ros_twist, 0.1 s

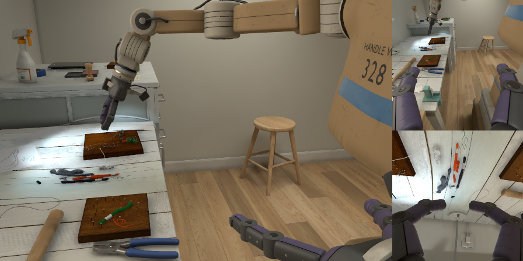R 550 -547 906, 43 3 -90, -12 99 -3, 34, tips 0 -26 130, 0 25 131. L 285 118 1011, 0 -98 -18, -100 0 1, 126, tips 0 75 146, 0 -74 147. Camera 454 402 1210, -16 -93 -32, -98 17 0

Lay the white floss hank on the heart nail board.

right_twist: {linear: {x: 0.038, y: -0.146, z: 0.011}, angular: {x: 0.04, y: -0.11, z: -0.24}}
right_gripper: {position: 0.034}
right_thumb: {thumb_x: 0.000, thumb_y: 0.000, thumb_z: 0.000}
right_index: {index_x: 0.000, index_y: 0.000, index_z: 0.000}
left_twist: {linear: {x: 0.000, y: -0.004, z: 0.000}, angular: {x: 0.00, y: 0.00, z: 0.00}}
left_gripper: {position: 0.126}
left_thumb: {thumb_x: 0.000, thumb_y: 0.000, thumb_z: 0.000}
left_index: {index_x: 0.000, index_y: 0.000, index_z: 0.000}
